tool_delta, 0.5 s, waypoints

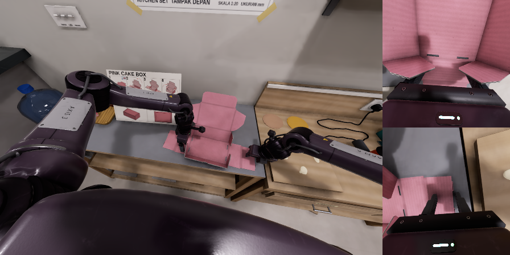R 322 638 268, -1 97 25, 96 8 -27, 45. L -34 642 359, 0 100 0, -26 0 -96, 99. Base. Head 13 54. Camera 657, 0 81 58, 100 0 0

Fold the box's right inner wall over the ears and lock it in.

R499492503500500500500 L500501508499500500501 B500500500
